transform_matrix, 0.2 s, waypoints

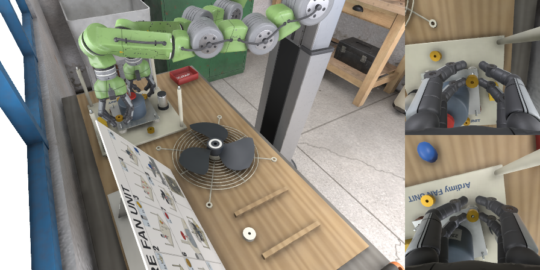R 594 -7 62, -8 -16 -98, -99 9 6, 13, tips 18 -15 146, 18 13 146, -18 19 148, -18 -19 147. L 702 163 86, 0 16 -99, 100 0 0, 21, tips 18 18 147, 18 -18 146, -18 -18 146, -18 18 146. Base. Camera 672 859 630, -26 -67 -69, -94 35 1
right matrix: -0.074 -0.994 -0.076 0.594 -0.983 0.085 -0.163 -0.007 0.169 0.062 -0.984 0.062; gripper: 0.013; thumb: 0.018 -0.015 0.146; index: 0.018 0.013 0.146; middle: -0.018 0.019 0.148; ring: -0.018 -0.019 0.147
left matrix: 0.000 1.000 -0.003 0.702 0.987 0.001 0.164 0.163 0.164 -0.003 -0.986 0.086; gripper: 0.021; thumb: 0.018 0.018 0.147; index: 0.018 -0.018 0.146; middle: -0.018 -0.018 0.146; ring: -0.018 0.018 0.146
base: 0.000 0.000 0.000

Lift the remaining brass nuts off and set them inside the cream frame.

right matrix: 0.007 -0.998 -0.056 0.595 -0.985 0.003 -0.173 -0.008 0.173 0.056 -0.983 0.064; gripper: 0.018; thumb: 0.018 -0.017 0.147; index: 0.018 0.017 0.147; middle: -0.018 0.014 0.147; ring: -0.018 -0.015 0.146
left matrix: 0.000 1.000 -0.003 0.702 0.986 0.001 0.164 0.163 0.164 -0.003 -0.986 0.086; thumb: 0.018 0.019 0.147; middle: -0.018 -0.010 0.145; ring: -0.018 0.010 0.144
